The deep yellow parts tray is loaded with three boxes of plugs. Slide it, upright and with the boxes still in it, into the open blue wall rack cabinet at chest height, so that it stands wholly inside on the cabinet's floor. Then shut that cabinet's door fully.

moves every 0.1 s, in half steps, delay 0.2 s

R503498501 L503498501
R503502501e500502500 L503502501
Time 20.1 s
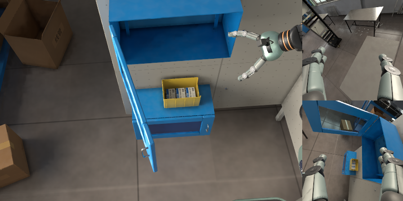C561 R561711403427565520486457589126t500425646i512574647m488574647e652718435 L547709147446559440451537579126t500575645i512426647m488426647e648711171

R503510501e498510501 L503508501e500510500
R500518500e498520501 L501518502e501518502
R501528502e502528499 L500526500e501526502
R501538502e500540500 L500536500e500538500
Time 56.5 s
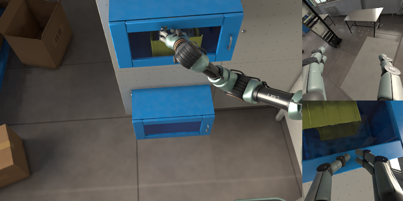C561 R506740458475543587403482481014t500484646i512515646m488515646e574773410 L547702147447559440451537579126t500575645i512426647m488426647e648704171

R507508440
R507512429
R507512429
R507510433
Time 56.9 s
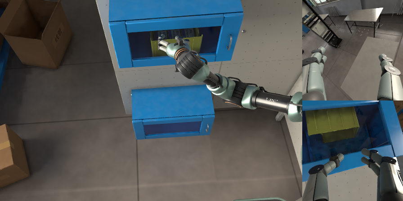C561 R506742444475543587403482481045t500468646i512530646m488530646e571778402 L547702147447559440451537579126t500575645i512426647m488426647e648704171

R508510442
R505508458
R504504472
R505502488
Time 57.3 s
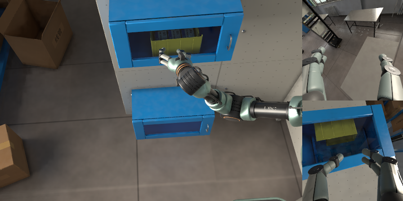C561 R507744433475543587403482481045t500468645i512531646m488530646e568783390 L547702147447559440451537579126t500575645i512426647m488426647e648704171

R503500498
hold
hold
hold
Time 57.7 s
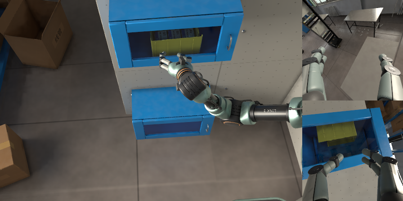C561 R507745431475543587403483481045t500468645i512531646m488530646e568784388 L547702147447559440451537579126t500575645i512426647m488426647e648704171

hold
hold
hold
hold
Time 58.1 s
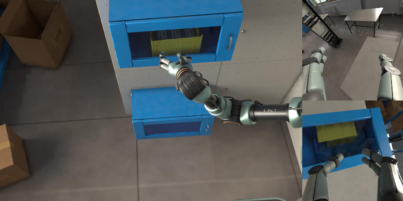C561 R507745431475543587403483481045t500468645i512531646m488530646e568784388 L547702147447559440451537579126t500575645i512426647m488426647e648704171

hold
hold
hold
hold
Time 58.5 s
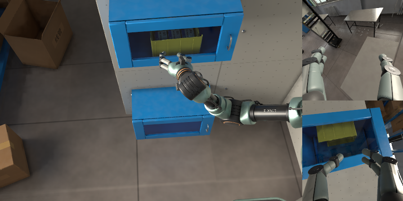C561 R507745431475543587403483481045t500468645i512531646m488530646e568784388 L547702147447559440451537579126t500575645i512426647m488426647e648704171

done
